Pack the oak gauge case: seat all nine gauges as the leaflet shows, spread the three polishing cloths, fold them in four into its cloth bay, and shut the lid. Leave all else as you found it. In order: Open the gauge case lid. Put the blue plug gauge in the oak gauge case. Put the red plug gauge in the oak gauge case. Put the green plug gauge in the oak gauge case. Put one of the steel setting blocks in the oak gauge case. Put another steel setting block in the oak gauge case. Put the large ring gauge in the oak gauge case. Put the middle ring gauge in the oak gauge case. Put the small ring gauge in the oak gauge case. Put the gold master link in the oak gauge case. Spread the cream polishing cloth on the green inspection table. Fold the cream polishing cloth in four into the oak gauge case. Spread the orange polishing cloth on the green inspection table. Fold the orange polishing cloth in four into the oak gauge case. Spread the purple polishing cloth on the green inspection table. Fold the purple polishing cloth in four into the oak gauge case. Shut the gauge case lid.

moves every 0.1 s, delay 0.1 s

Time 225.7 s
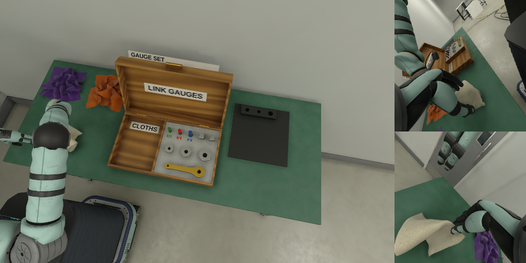C569 R340744348500600500402500519000t513531606i518543606m503542607e396652300 L321726321501600500401501487046t512490605i517431606m503432605e231655310

R503520513 L492504500500491501500
R503520513 L494506500500491500500
R502519513 L495509501500491500500
R502519513 L496511501500491500500
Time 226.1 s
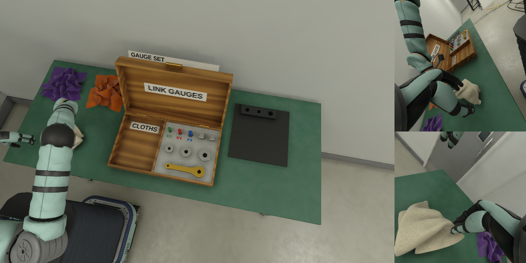C569 R341753355500600499402500519000t513531606i518543606m503542607e394662304 L317729322501600500404501473046t512490605i517431606m503432605e228656308

R502520513 L497512501500491500500
R502520513 L497514502501491500500
R502519513e495533503 L497515503501491500500
R502516511e497531502 L498512502500492500500
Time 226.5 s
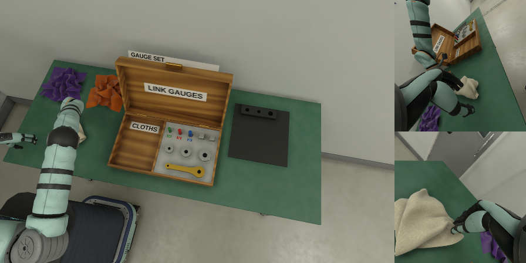C569 R342763361500600499402500519000t513531606i518543606m503542607e391674306 L315736323501600500409501460046t512490605i517431606m503432605e227660309

R502512508e497524500 L499509502500494501500
R502507504e498517500 L500506501500496501500
R502503501e499510499 L500503499
R501501500e498508500 L500500498500499500500
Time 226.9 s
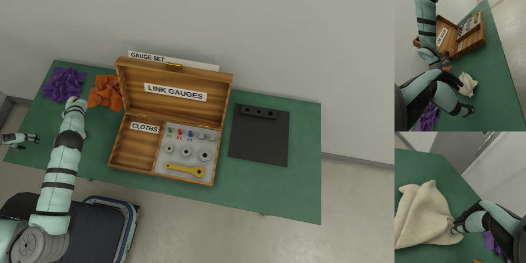C569 R342768365500600500402500519000t513531606i518543606m503542607e390684306 L315740325500600500412500452046t512490605i517431606m503432605e227665310

R500499499e499505500
hold
L501499499
hold
hold
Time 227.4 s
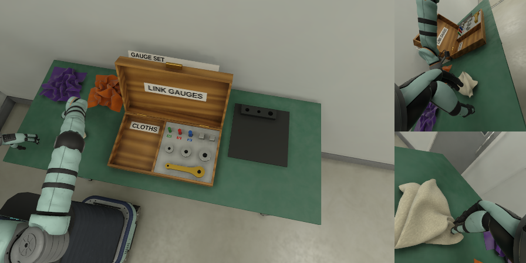C569 R342768365500600500402500519000t513531606i518543606m503542607e390686306 L315740325500600500412500452046t512490605i517431606m503432605e227665310

R501498498
R502498497
hold
hold
R502498498 L502499499501501500500
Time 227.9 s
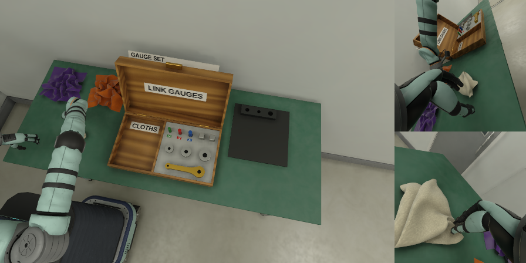C569 R342768365500600500402500519000t513531606i518543606m503542607e390685306 L315740325500600500412500452046t512490605i517431606m503432605e227665310

R504498498 L503499499501503500500
R506498498 L505500499500504500500
R508497498 L506500499500505500500
R510497498 L507501499500507500500
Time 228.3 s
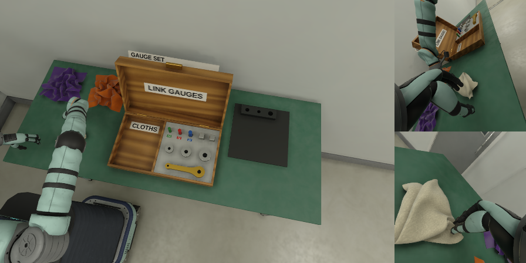C569 R344768364500600500402500519000t513531606i518543606m503542607e391685306 L316741325500600500411500455046t512490605i517431606m503432605e228665311

R511498497 L509501498500508500500
R511498496 L509501498500508500500e512495507
R511497496 L509501498500508500500e513494507
R511498495 L509501499500509500500e510495506
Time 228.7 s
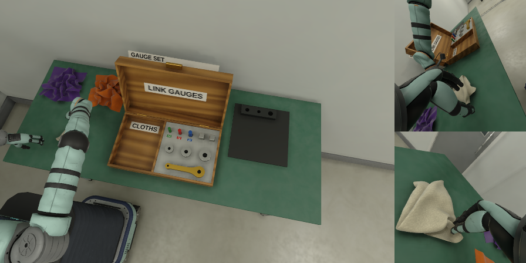C569 R348768364500600500402500519000t513531606i518543606m503542607e395683306 L319742325500600500406500466046t512490605i517431606m503432605e231664313

R511500495 L508502498500509500500
R511498496 L509501499500508500500
R511496496 L509500499500508500500
R510498493 L509501498500508500500
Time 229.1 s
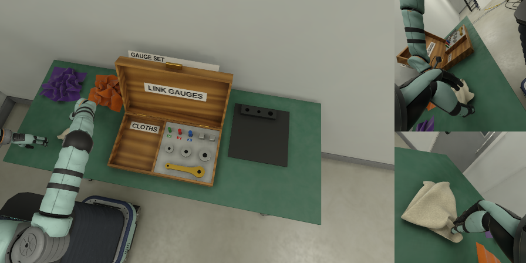C569 R353768363500600500402500519000t513531606i518543606m503542607e399682306 L322743325500600500402500478046t512490605i517431606m503432605e236662316

R510498493 L509501498501509500500
R510499493 L508501499501509500500
R510499493 L508501498500508500500
R509498492 L509501499500508500500
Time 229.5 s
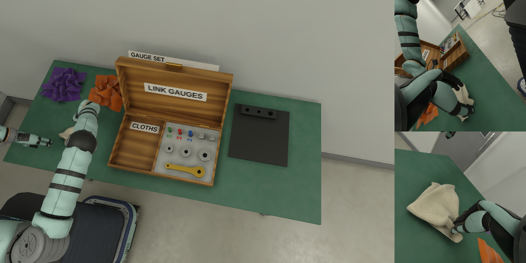C569 R357768360500600500402500519000t513531606i518543606m503542607e403680305 L326744325500600500400500492046t512490605i517431606m503432605e241661318

R509498492 L509502499500508500500e513500506
R509499491 L508502498500508500500
R508499491 L508501498500508500500
R507499490 L509501498500509500500
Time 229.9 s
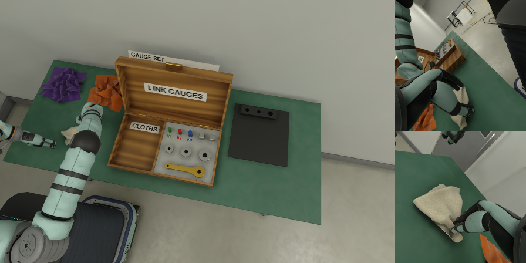C569 R361768357500600500402500519000t513531606i518543606m503542607e408678304 L329745325500600500400500504046t512490605i517431606m503432605e246661320

R508498491 L508501499500508500500
R506498492 L506501499500506500500
R505498494 L505500498500505500500
R503498496 L503500498501503500500
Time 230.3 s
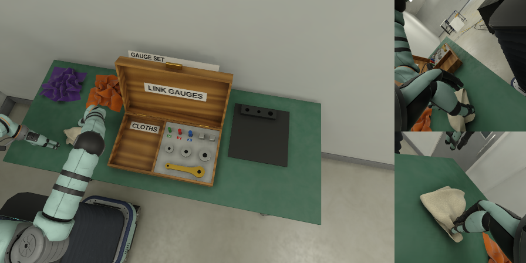C569 R364768354500600500402500519000t513531606i518543606m503542607e411676302 L333746325500600500401500516046t512490605i517431606m503432605e248666322

L502499498501502499500
R500499498
R500499498 L500499499500500500500
hold
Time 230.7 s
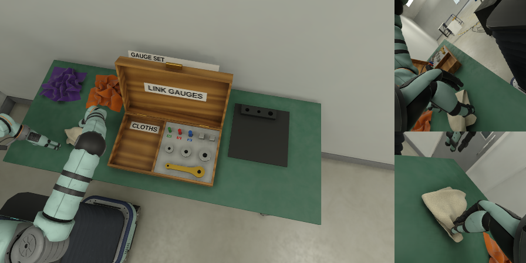C569 R365768353500600500402500519000t513531606i518543606m503542607e412676302 L334746325501600500402501520046t512490605i517431606m503432605e248667323

hold
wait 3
R499498499
hold
hold
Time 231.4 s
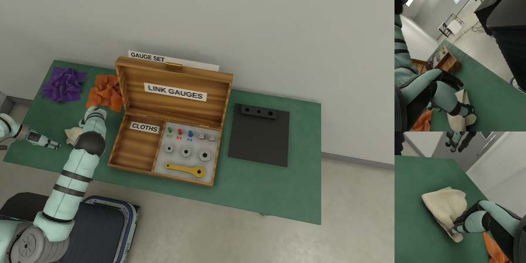C569 R365768353500600500402500519000t513531606i518543606m503542607e412676302 L334747325500600500402500519046t512490605i517431606m503432605e248668323

hold
L503500500t500503500i500497500m500497500
L507503501
L511506502
L514508504
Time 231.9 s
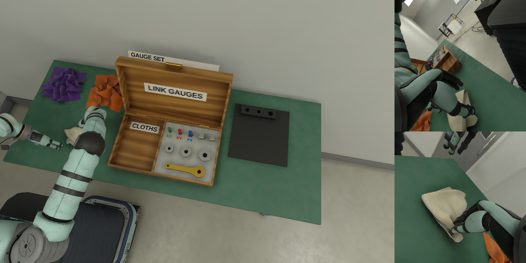C569 R365768353500600500402500519000t513531606i518543606m503542607e412676302 L336748325500600500402500519050t512492605i517429606m503429605e250668324

L518510506
L522511506e522510507
L523512506e526513507
L522512507e524516506
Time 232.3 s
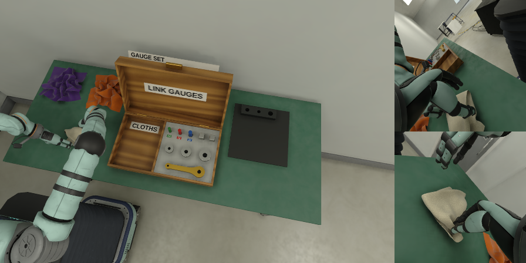C569 R365768353500600500402500519000t513531606i518543606m503542607e412676302 L344753328500600500402500519051t512492605i517429606m503429605e258672327

L521514507
L519515507
L516518506
R500499499 L512519505
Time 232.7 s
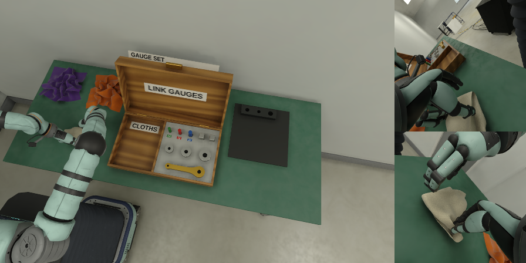C569 R365768353500600500402500519000t513531606i518543606m503542607e412675302 L353760332500600500402500520051t512492605i517429606m503429605e267680329

L507517503
L502514501
L500508499
L500504499
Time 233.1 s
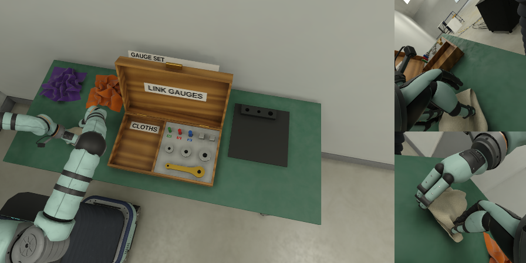C569 R365768353500600500402500519000t513531606i518543606m503542607e412676302 L356768334500600500402500519051t512492605i517429606m503429605e271687329

L500501499
hold
hold
hold
L499498499500501500500
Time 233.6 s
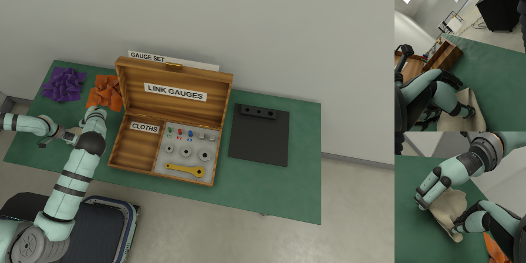C569 R365768353500600500402500519000t513531606i518543606m503542607e412676302 L356769334500600500402500519051t512492605i517429606m503429605e272688329

hold
L500499499500502500500
L500499500500503500500
L500499500500504500500
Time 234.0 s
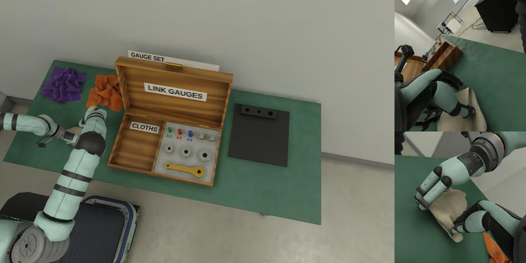C569 R365768353500600500402500519000t513531606i518543606m503542607e412676302 L356769334500600500402500521051t512492605i517429606m503429605e271689329

L500499500500504500500
L500499500500505500500
L500499500500505500500
L500499501500504500500
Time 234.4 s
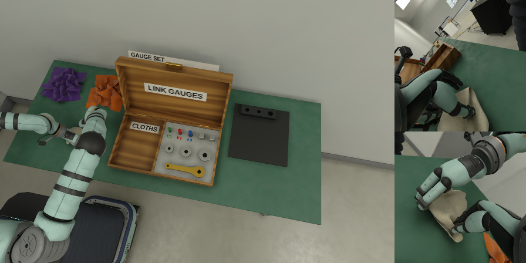C569 R365768353500600500402500519000t513531606i518543606m503542607e412676302 L356769334500600500404500528051t512492605i517429606m503429605e271692328

L500499501500504500500
L500501500501504500500
L500501500501504500500
L500502500
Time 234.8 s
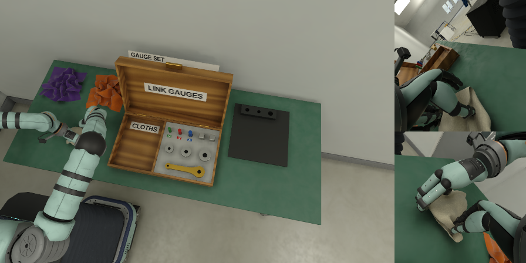C569 R365768353500600500402500519000t513531606i518543606m503542607e412676302 L356770335500600500406500534051t512492605i517429606m503429605e271695328

L500504499
L500504499
L500502499
hold
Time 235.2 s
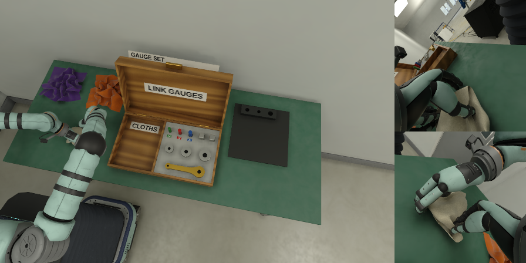C569 R365768353500600500402500519000t513531606i518543606m503542607e412676302 L357771335500600500407500536051t512492605i517429606m503429605e272697328

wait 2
L500499499t500499500i500501500m500503500
Lt500497500i500503500m500505500
L501499498
Lt500497500i500503500m500505500
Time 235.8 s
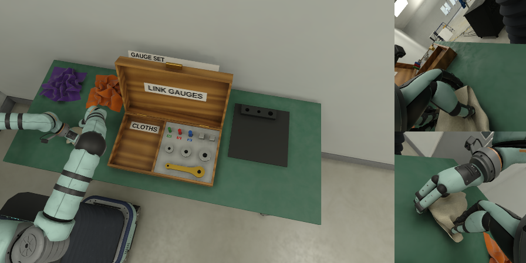C569 R365768353500600500402500519000t513531606i518543606m503542607e412676302 L357772335500600500407500536047t512491605i517430606m503432605e272697328

L501499498t500497500i500504500m500505500
L501498498t500497500i500505500m500505500
L501498498t500496500i500505500m500505500
L501499498t500496500i500506500m500505500
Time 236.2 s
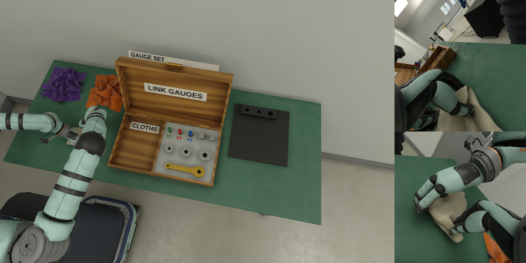C569 R365768353500600500402500519000t513531606i518543606m503542607e412676302 L357772335500600500407500536039t513488605i517435606m503438605e273697328

L501499498t500495500i500507500m500505500
L502498498t500495500i500507500m500505500e504499500
Lt500494500i500507500m500505500e504499500
L501499498t500494500i500507500m500505500
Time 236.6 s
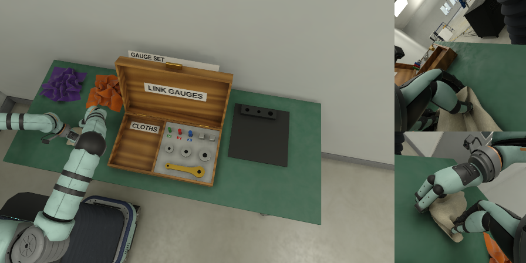C569 R365768353500600500402500519000t513531606i518543606m503542607e412676302 L358772335500600500407500536027t513483605i517443606m503444605e274697328

L501499498t500493500i500507500m500506500
L501498499t500493500i500507500m500506500
L501498499t500493499i500507499m500506499
Lt500493499i500508499m500506499
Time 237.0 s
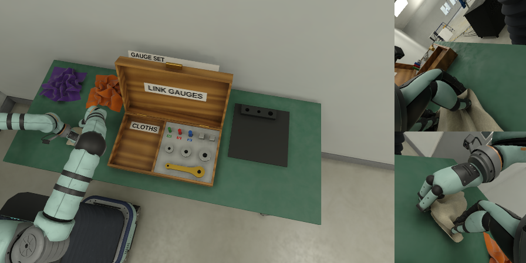C569 R365768353500600500402500519000t513531606i518543606m503542607e412676302 L359772335500600500407500536013t513476605i517450606m503450606e274697328

Lt500493499i500507499m500506499
Li500506499m500505500
Lt500494500i500506499m500505500
Lt500494500i500505499m500505500
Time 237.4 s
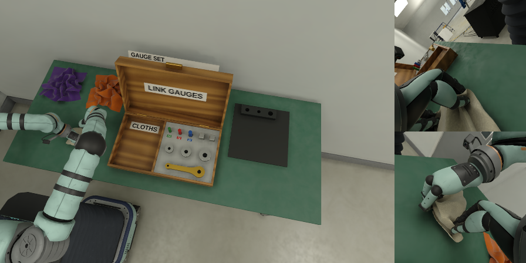C569 R365768353500600500402500519000t513531606i518543606m503542607e412676302 L359772334500600500407500536003t513472605i518456606m503455606e275697328

Lt500498499i500505498m501506499
Lt500492497m501504498
Lt501483495i499510496m501506497
Lt503475492i498512495m501507496
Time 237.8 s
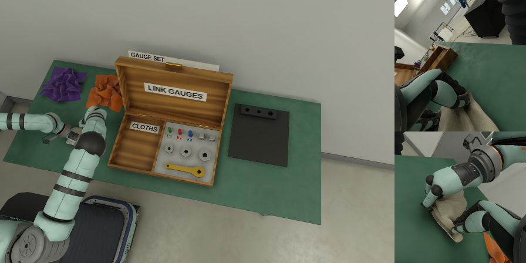C569 R365768353500600500402500519000t513531606i518543606m503542607e412676302 L359772335500600500407500536000t512472605i518460605m504458606e274697328

Lt503475491i498512494m500508496
hold
hold
Li498515493
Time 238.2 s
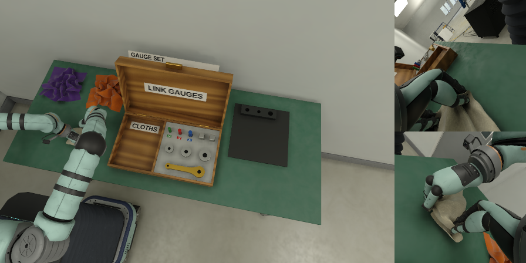C569 R365768353500600500402500519000t513531606i518543606m503542607e412676302 L359772335500600500407500536000t512470605i518458605m501458606e274697328

Lm503508496
hold
R498496499 L499496499
R496492499 L498491498500499500500
R495488499 L497486498500498500500
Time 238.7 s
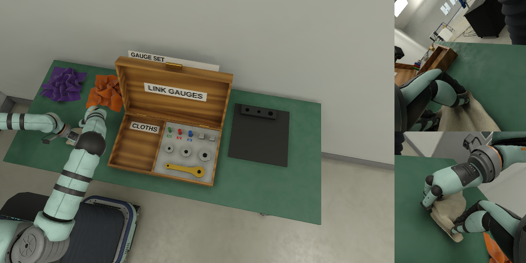C569 R365767353500600500402500519000t513531606i518543606m503542607e412675302 L359772335500600500407500536000t512470605i517458605m505458606e274696328

R494484499 L496482498500498500500
R494478499 L495476498500497500500
R495474498 L495471498500497500500e493477502
R496472497 L496469497500497500500e494475501
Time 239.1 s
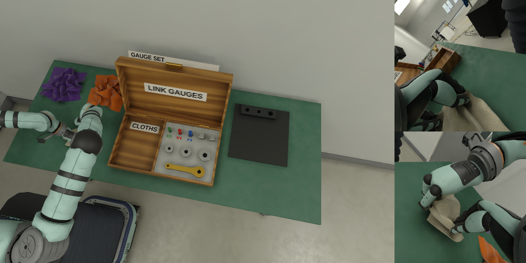C569 R362761353500600500402500519000t513531606i518543606m503542607e411670302 L357764334500600500405500532000t512470605i517458605m505458606e271690329

R496471497 L497469497500497500500e494477500
R496471498 L497469497500497500500
R496472498 L496469496499497500500
R495471497 L496469497499497500500
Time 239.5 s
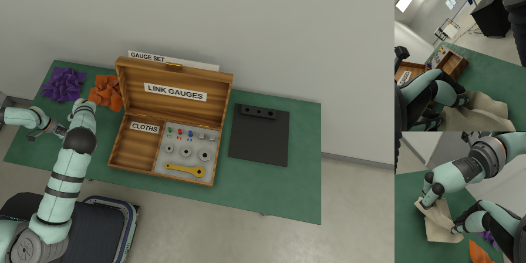C569 R361749353500600500402500519000t513531606i518543606m503542607e411660300 L356751333501600501404500528000t512470605i517458605m505458607e268678329

R495471497 L496469497500497500500
R496472497 L497469497500497500500
R496472498 L497469497500497500500e494477495
R496475498 L497473497500497501500e497480496
